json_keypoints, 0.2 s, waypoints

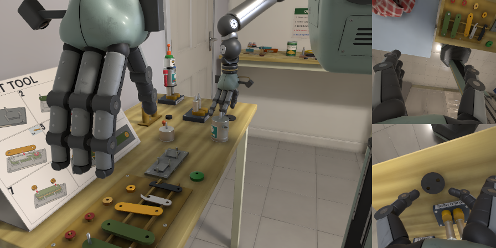R 354 -351 889, -1 0 -100, 28 96 0, 58, tips 0 -39 136, 23 101 131, 0 37 138, -23 103 129. L 357 431 1147, 0 0 -100, 0 -100 0, 126, tips 0 76 145, 23 -74 147, 0 -74 147, -23 -74 147. Base. Camera 201 685 1269, 28 -88 -39, -96 -30 -1
{"right": {"points": [355.0, -350.7, 1009.0, 343.3, -388.2, 889.1, 364.8, -313.3, 888.9], "thumb": [0.0, -38.7, 136.3], "index": [23.0, 101.2, 130.5], "middle": [0.0, 36.9, 137.6], "ring": [-23.0, 102.7, 129.2]}, "left": {"points": [356.9, 431.3, 1267.1, 356.6, 358.1, 1147.3, 356.6, 504.2, 1147.0], "thumb": [0.0, 75.7, 144.9], "index": [23.0, -74.0, 146.6], "middle": [0.0, -74.0, 146.6], "ring": [-23.0, -74.0, 146.6]}, "base": [0.0, 0.0, 0.000]}

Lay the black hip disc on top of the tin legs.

{"right": {"points": [353.8, -350.3, 1001.4, 341.4, -388.3, 881.5, 364.0, -312.6, 881.3], "thumb": [0.0, -40.0, 137.2], "index": [23.0, 102.8, 129.0], "middle": [0.0, 37.3, 137.7], "ring": [-23.0, 101.8, 129.4]}, "left": {"points": [356.9, 431.2, 1267.2, 356.6, 357.9, 1147.4, 356.6, 504.0, 1147.1]}, "base": [0.0, 0.1, 0.000]}
